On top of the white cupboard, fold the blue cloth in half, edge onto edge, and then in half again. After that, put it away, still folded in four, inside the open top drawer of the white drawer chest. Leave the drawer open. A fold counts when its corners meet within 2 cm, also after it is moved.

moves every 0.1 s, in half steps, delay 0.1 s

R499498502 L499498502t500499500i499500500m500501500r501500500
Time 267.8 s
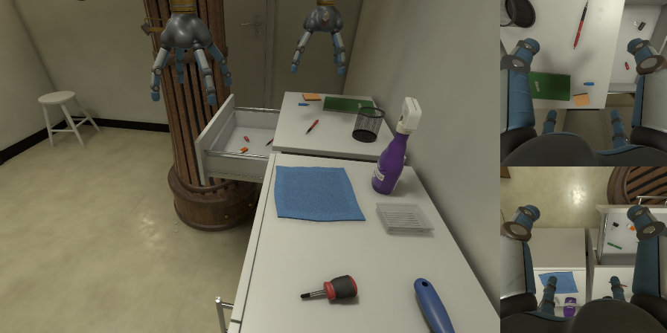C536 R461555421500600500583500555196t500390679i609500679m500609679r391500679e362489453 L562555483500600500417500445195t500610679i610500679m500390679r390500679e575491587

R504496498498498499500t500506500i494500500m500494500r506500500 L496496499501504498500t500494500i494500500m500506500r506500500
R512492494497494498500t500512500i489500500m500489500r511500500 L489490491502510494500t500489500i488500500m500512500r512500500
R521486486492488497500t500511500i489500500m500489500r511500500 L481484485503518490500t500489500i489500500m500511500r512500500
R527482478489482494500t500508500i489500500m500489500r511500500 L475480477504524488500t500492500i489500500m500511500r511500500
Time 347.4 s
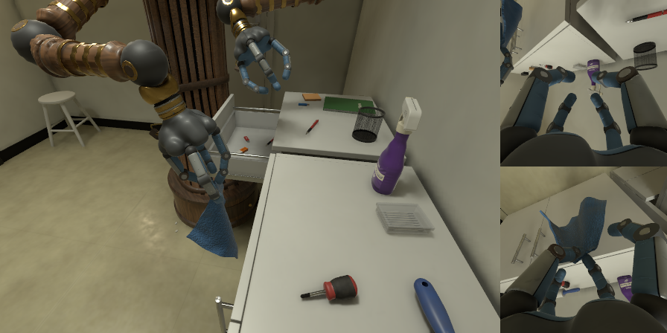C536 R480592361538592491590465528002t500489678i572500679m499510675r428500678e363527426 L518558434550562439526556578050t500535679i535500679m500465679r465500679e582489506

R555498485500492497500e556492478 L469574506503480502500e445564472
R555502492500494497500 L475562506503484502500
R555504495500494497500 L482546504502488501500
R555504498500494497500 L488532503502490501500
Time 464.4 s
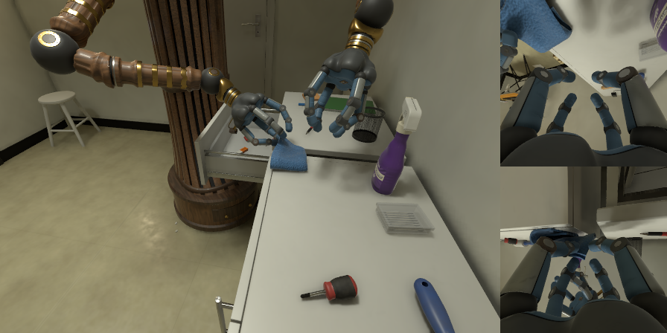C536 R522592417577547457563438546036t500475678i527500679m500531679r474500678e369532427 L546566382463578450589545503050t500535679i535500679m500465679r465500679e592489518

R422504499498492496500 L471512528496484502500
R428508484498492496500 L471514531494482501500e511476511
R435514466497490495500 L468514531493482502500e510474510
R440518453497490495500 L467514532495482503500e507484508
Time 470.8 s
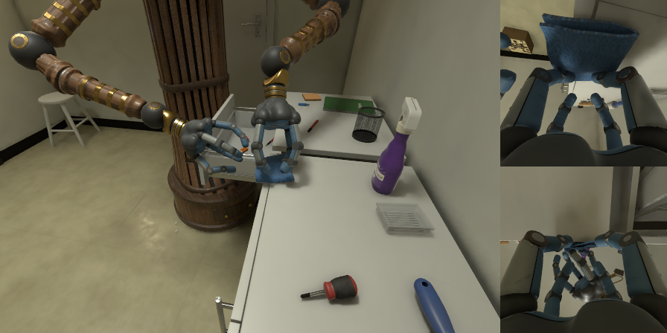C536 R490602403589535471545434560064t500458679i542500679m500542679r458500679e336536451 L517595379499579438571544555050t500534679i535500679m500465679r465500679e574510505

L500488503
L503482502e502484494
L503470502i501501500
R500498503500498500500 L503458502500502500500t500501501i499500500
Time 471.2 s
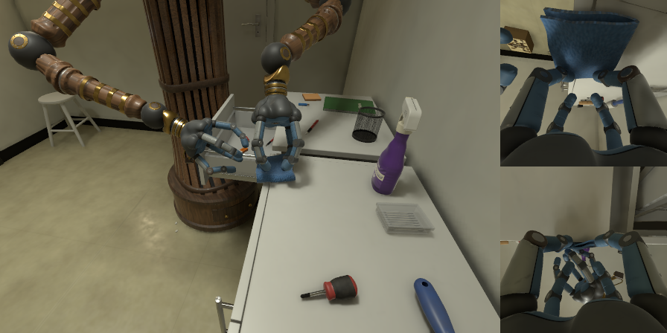C536 R490602403589535471545434560064t500458679i542500679m500542679r458500679e335536451 L517592379499579438571544555053t500538679i536500680m500465679r465500679e575508505

R506500502500494500500 L508452506500508500500t500499500i497500499m500501500r502500500
R510502500500492500500 L517450511500514500500t500494498i492500497m500506498r506500498
R510504500500490500500 L524454514500522500500t500497499i499500499m500500501r499500500
R512502501500488500500 L528460517499530502500m500498500r498500500e535454523
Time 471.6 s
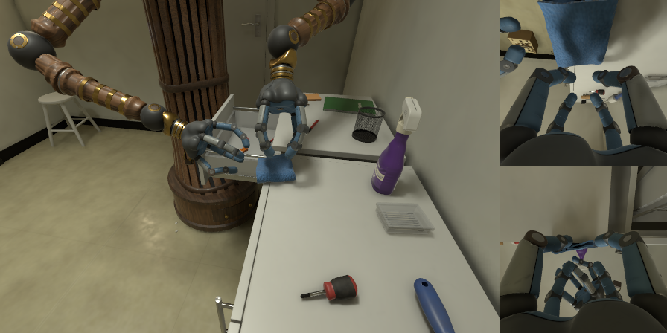C536 R492602403590535475542434562064t500458679i542500679m500542679r458500679e337536450 L519582380494579439575544549048t500535679i532500678m500468678r468500678e580502507

R513502500500488500500 L530464516499532502500
R513502500500488500500 L529464515500530500500i502500501m500499500
R512504501500488500500 L524466514500526500500
R510502500500488500500 L521472512499524502500
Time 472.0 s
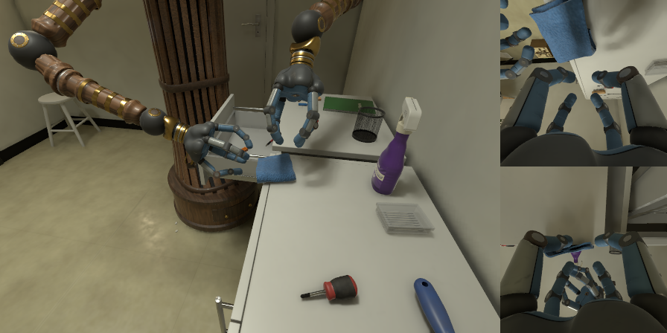C536 R494603403592535484536434566064t500458679i542500679m500542679r458500679e340535447 L525574383481579441584544531051t500535679i534500679m500465679r465500679e587492512

R510502500500490500500 L518478509499520502500
R507502501500492500500 L514484508502514501500
R504500501 L505490507
hold
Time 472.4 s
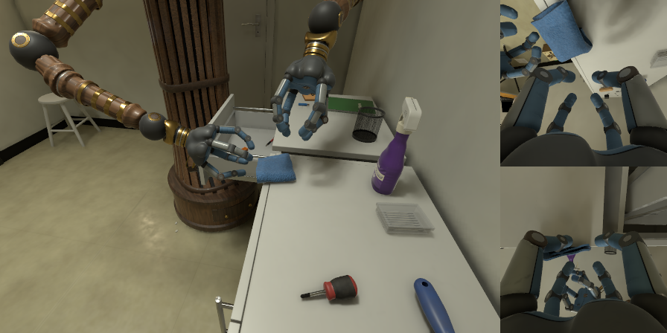C536 R496604402593535490532434568064t500458679i542500679m500542679r458500679e342535444 L528570385473578444587545520050t500535679i535500679m500465679r465500679e591488516

hold
hold
R514498498500496500500t500506500i495500500m500495500r505500500
R529498495500494500500
R537500496500492500500t500506500i495500500m500495500r505500500
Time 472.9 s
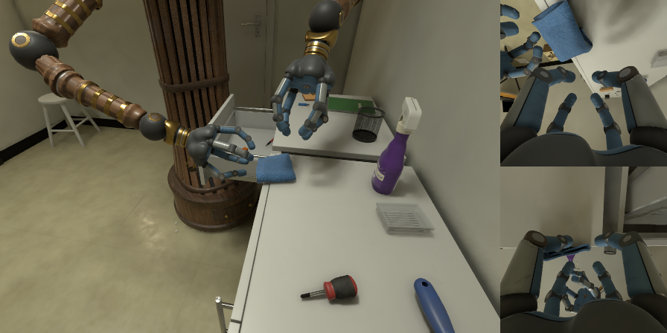C536 R497604402593534491531434568062t500460679i541500679m500541679r459500679e344535443 L528570385473579445587544520050t500535679i535500679m500465679r465500679e591488516

R535500497500494500500t500506500i495500500m500495500r505500500
R534498496499496502500t500506500i495500500m500495500r505500500
R534496499t500506500i495500500m500495500r505500500
R528496499498498499500t500506500i495500500m500495500r505500500
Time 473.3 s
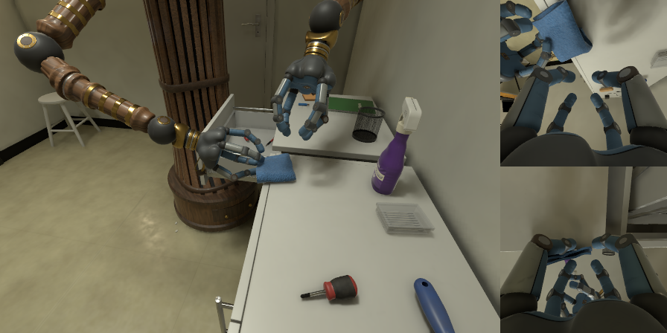C536 R505604401594535496527434570047t500468679i535500679m500534679r465500679e351534437 L528570385472579445587545520050t500535679i535500679m500465679r465500679e591488516

R523498500t500506500i495500500m500495500r505500500
R512498501500500500500t500506500i495500500m500495500r506500500
Rt500506500i495500500m500495500r506500500
R505498504t500506500i494500500m500495500r506500500
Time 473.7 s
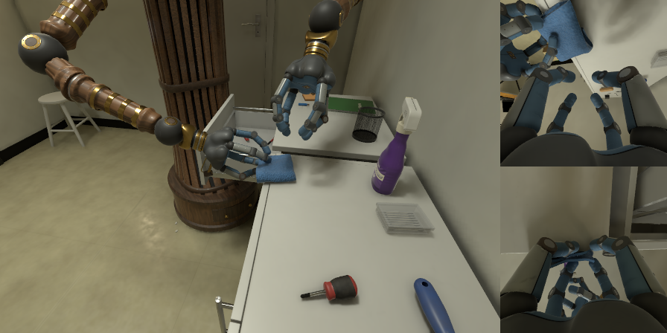C536 R510604400594535497527434570034t500475679i529500679m500529679r471500679e355535435 L528570385472579445587544520050t500535679i535500679m500465679r465500679e591488516

Rt500507499i494500500m500495500r506500500
Rt500507499i494500500m500495500r506500500
Rt500507499i494500500m500494500r507500499
Rt500507499i494500499m500494499r507500499
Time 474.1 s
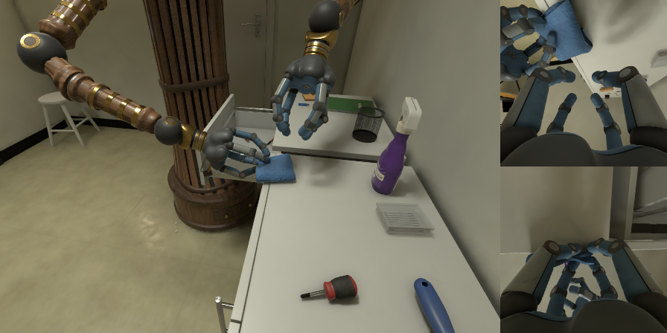C536 R509604400594535496527434570022t500481680i522500679m500523679r478500680e355535435 L528570385473579445587544520050t500535679i535500679m500465679r465500679e591488516

Rt500507499i493500499m500494499r507500499
Rt500508499i494500500m500493500r507500499
Rt500509498i494500499m500493499r509500498
Rt500510498i492500499m500497499r504499498
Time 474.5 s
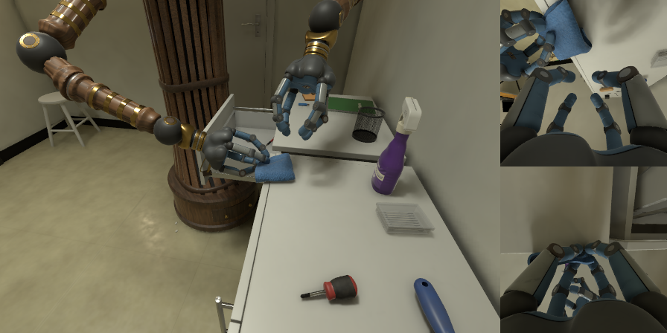C536 R509604400594535496528434570016t500484681i518500680m500520681r481501681e355534435 L528570385473579445587544520050t500535679i535500679m500465679r465500679e591488516

Rt500506497i491500498m500497497
Ri490500498
Ri489500500
Rt500513493i487501492m501487493r515499492
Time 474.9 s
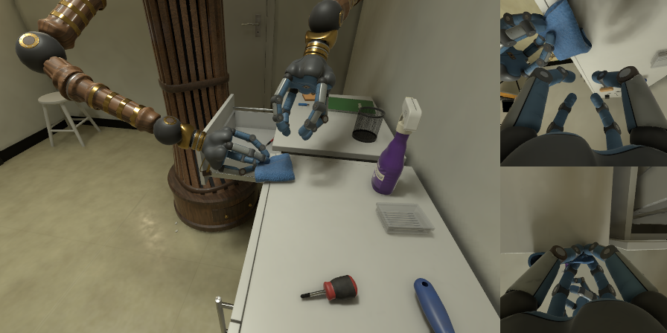C536 R509604400593535496528434570015t500486682i513499681m499520680r480501681e355534435 L528570385473579445587544520050t500535679i535500679m500465679r465500679e591488516

Rt500525486i470501477m501470482r532499481
Rt500535476i458501460m501457468r545499466
R511494506t500536474i456501459m501457466r548498461
R511484506i457501461m502459468r547498462
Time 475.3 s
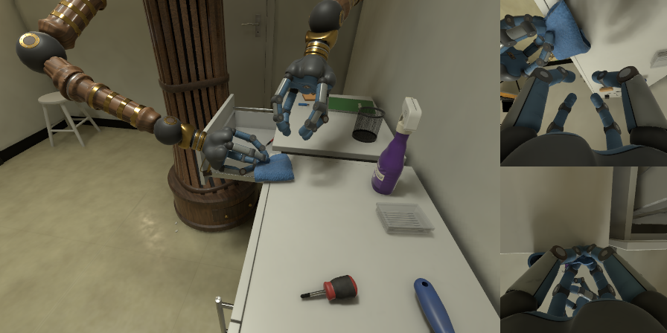C536 R509604400593535496528434570007t500489680i509499680m498515677r482502680e355534435 L528570385473579444587544520050t500535679i535500679m500465679r465500679e591488516

R510470503500496500500
R511462499
R505466494499496502500t500532478i461501466m502463472r543497467
R500466487499496502500t500527482i467501473m502469479r537497474 L500498503
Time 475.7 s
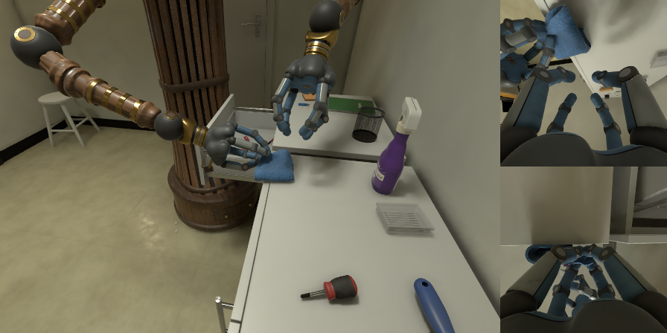C536 R511600400593536498527434570006t500490680i509499680m498515677r483503680e355530432 L529570385473578444587545520050t500535679i535500679m500465679r465500679e591488516

R496466482499496502500t500521487i474501481m502476486r529497481 L498498503e497498495
R497472478499496502500t500518489i478501485m502480489r526497485 L498498503
R501478473500494503500
R505484471500494503500
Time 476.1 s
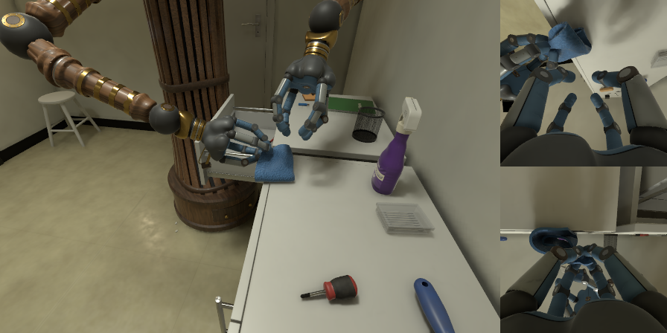C536 R510593395593537500526435571006t500489680i510499680m498515677r482502680e355522427 L528570385472578444587545520050t500535679i535500679m500465679r465500679e591487515

R505490468499494502500
R503496474499496502500
R500498477500496503500
R499498489
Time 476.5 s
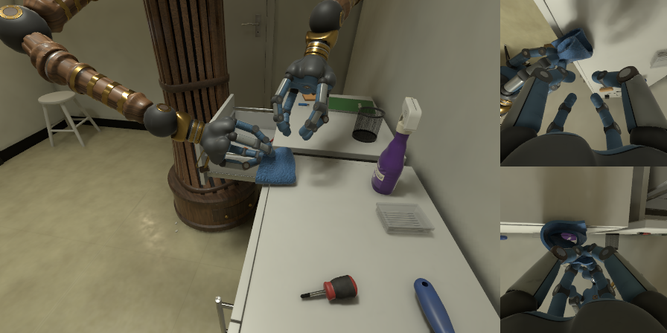C536 R511591389592539504524435572007t500489680i510499680m498515677r482502681e359519423 L529570385472579445587545520050t500535679i535500679m500465679r465500679e591487516

hold
hold
R500498503
hold
R502490504499502502500 L504492501
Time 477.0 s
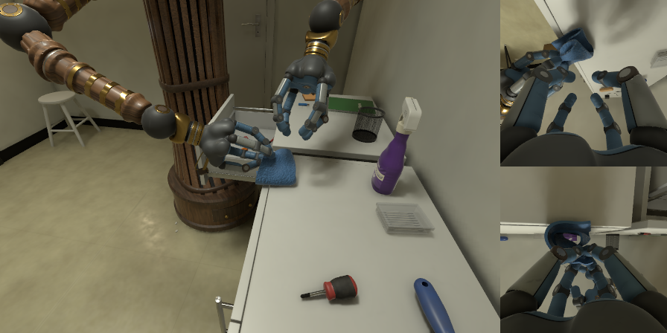C536 R511591387592539505524435572007t500489680i510499680m498515677r482502681e360518422 L528570385473579444587545520050t500535679i535500679m500465679r465500679e591487516

R501482506499502504500 L510488500
R501476506498502506500 L512486501
R501476508499500504500 L512486501
R502478507499500504500 L512486501
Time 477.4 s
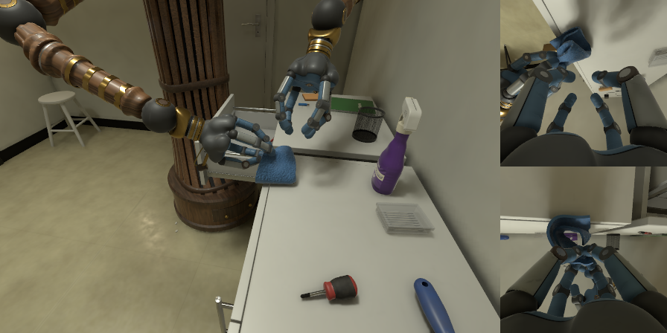C536 R511589387591542504526436572007t500489680i510499680m498515677r482502681e360512420 L530568384472579445587544520050t500535679i535500679m500465679r465500679e591487516

R502480507499500504500 L510488500
R502486504 L506492502
hold
R500498503500500500500
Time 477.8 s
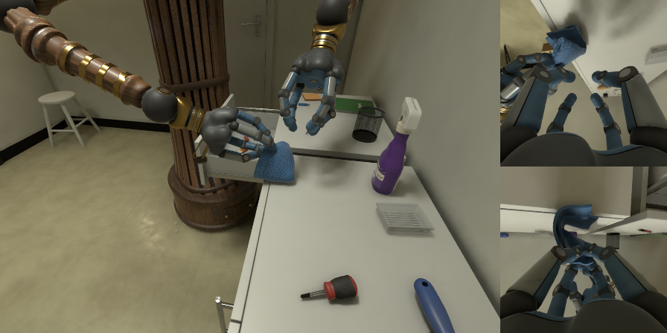C536 R511585388590544504528437572007t500489680i510499680m498515677r482502681e360506418 L532566384472578444587545520050t500535679i535500679m500465679r465500679e592486517

hold
hold
R500496503504504501500 L498500509498496499500
R500496503510506500500 L495502516497494500500
R500494503518510499500 L494502518499492502500e503496505
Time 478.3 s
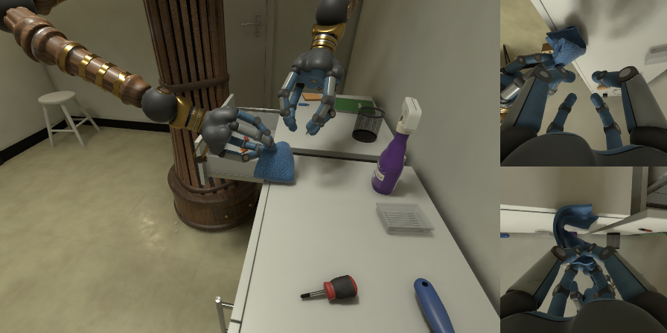C536 R511585388590544503529436571007t500489680i510499680m498515677r482502681e360505417 L532567384473578444587544521050t500535679i535500679m500465679r465500679e592486517

R499494502527514498500 L494502518500490500500
R496494499530516498500t500521488i475501483m502478487r528498483 L494500518498490499500
R495494496531518496500t500524485i471501478m501473483r532497478 L492502519499490502500
R497494495532518498500t500527483i467501475m501469480r536497475 L492502519499490502500
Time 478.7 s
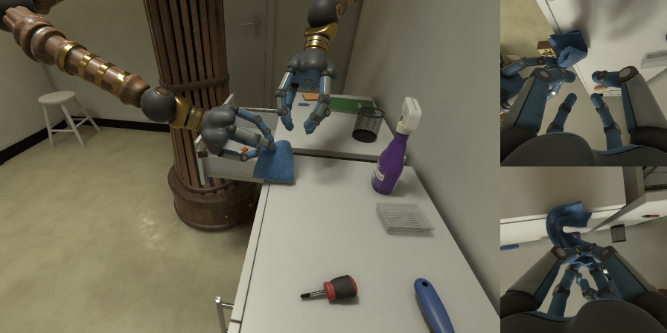C536 R511584388591542502534424555007t500489680i510499680m499515677r482503681e359505418 L531567388477578441586545526050t500535679i535500679m500465679r465500679e593485519

R497494495532516498500t500529480i463501471m501466476r540497471 L495502519498490499500
R496494492531516496500t500532477i460501466m501463472r543497466 L494502521500490500500
R495496491532516495500t500527482i466501474m501469479r537496474 L492502519500492500500e500510503
R496498489534516496500t500521487i474501482m501477486r529496482 L492502519500490500500e500508503
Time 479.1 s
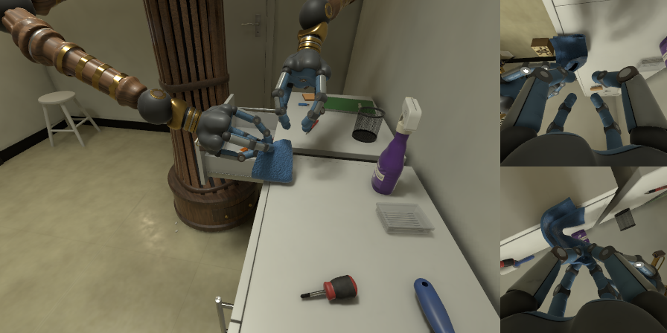C536 R510583386592539500538412529005t500490680i510499679m499514677r483504680e358506419 L529568392482577439583545533050t500535679i535500679m500465679r465500679e595487521

R496498489534516496500t500518489i478501485m501480489r525496485 L492504519499490502500e500510503
R496496486534516496500 L494504518497490500500e501518506
R494498485532516495500m501480489 L495502519498490499500
R492498484532516495500t500521488i475502483m501478487r527496483e501518506 L494500518500490500500
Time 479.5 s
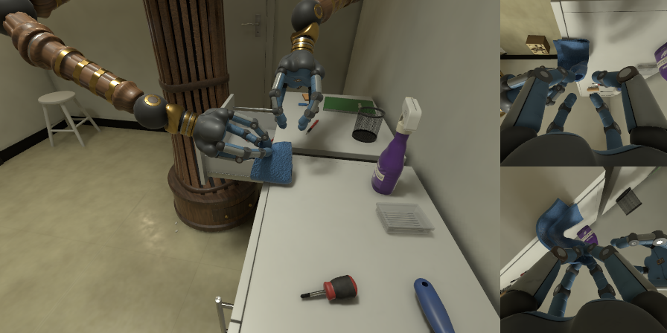C536 R509583382593536499536407500006t500489680i511498680m499515677r483504680e358508419 L528569395486577437580546538050t500535679i535500679m500465679r465500679e595489523

R492500484532516495500t500519489i477502485m501480489r525496485 L492502519500492500500
R494500482532516495500 L494502518499492502500
R495500481533514493500 L493502515499492502500
R493500479533514493500 L494502513500492500500
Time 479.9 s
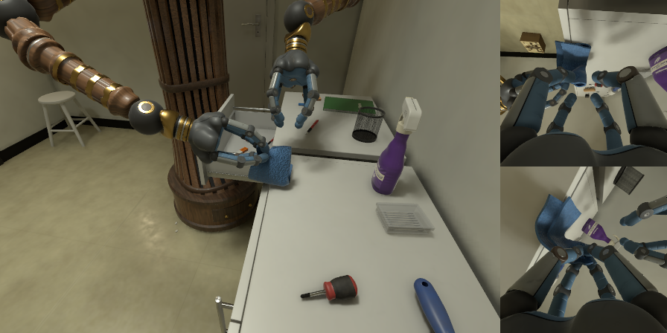C536 R507583378594533496530409472006t500489681i511498680m499515677r483504680e357511421 L527570399490576436577546544050t500535679i535500679m500465679r465500679e596493525

R492500481533514493500 L496500512498494499500
R492500481533514493500
R492500478533514493500
R492500478533514493500
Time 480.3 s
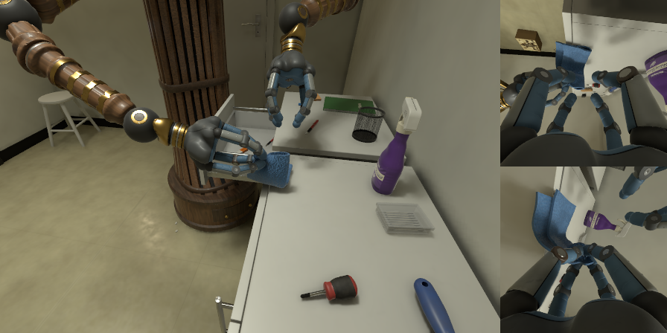C536 R505583373596529494521418446006t500489681i511498680m500515678r484505680e357512421 L526570400493576435575546547050t500535679i535500679m500465679r465500679e596495525

R493502479533514493500
R495504478533514493500
R495504478535512494500r524495485
R492506478533512493500
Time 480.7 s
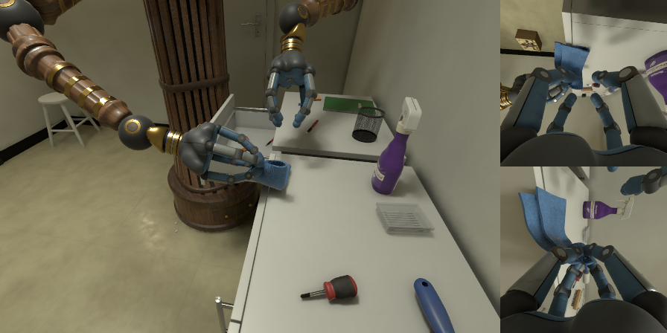C536 R503584367596525491510435425006t500489681i511498680m500515678r484505680e359513421 L526570400493576436575546547050t500535679i535500679m500465679r465500679e596495525

R492510478533514493500t500521487i475502483m500478486r526495483
R492512481533512493500t500519488i477502485m500480488r524495485
R493512479533512493500t500521487i475502483m500478486r526494483
R495514481533512493500t500519489i477502485m500480489r524494485
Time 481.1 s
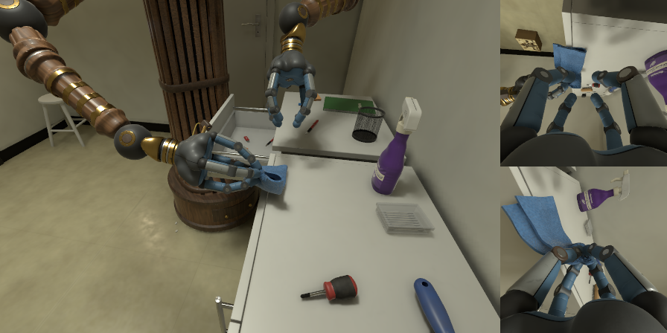C536 R502587362597523489500457410006t500489681i510498680m500515678r484506680e361514420 L526570400493576436575546547050t500535679i535500679m500465679r465500679e596495525

R495516481533512493500
R492516481533512493500
R494516482533510493500
R497514485533510493500m499480488
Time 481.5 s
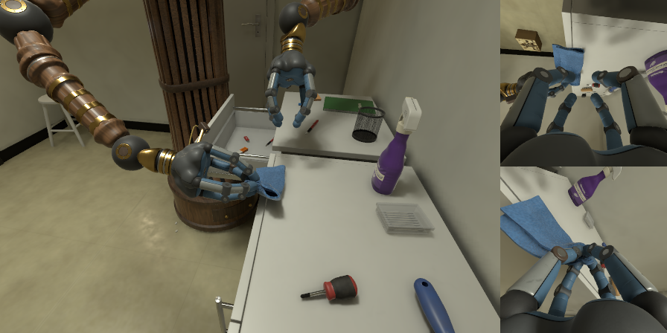C536 R500591357597520486489482402007t500489681i511498680m501515678r485506680e364515420 L526570400493576436575546547050t500535679i535500679m500465679r465500679e596495525

R497516485535510494500
R496518486535510494500
R497518488533508493500
R497518488533508493500
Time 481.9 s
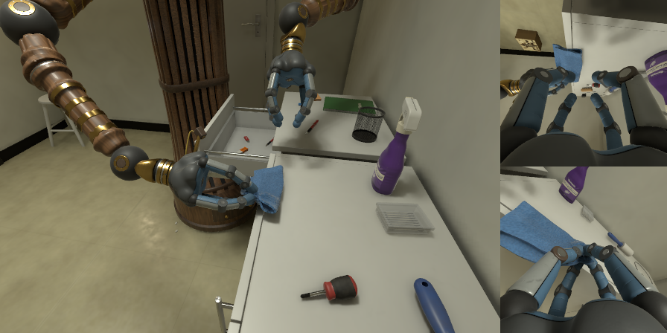C536 R499595353597519484482510402007t500489681i510498679m501515678r485506680e369516418 L526570400493576436575546547050t500535679i535500679m500465679r465500679e596495525

R497518490533508493500
R497518490535510494500
R498518493535508494500
R500518497535506494500
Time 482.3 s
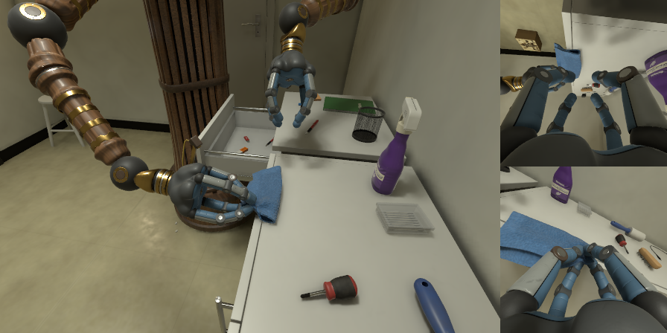C536 R498599349597518483477536410007t500489681i510498680m501515678r485506680e374518417 L526570400493576436575546547050t500535679i535500679m500465679r465500679e596495525

R501516496533506493500
R500512497532506495500
R498512499531506496500
R500506500522506497500
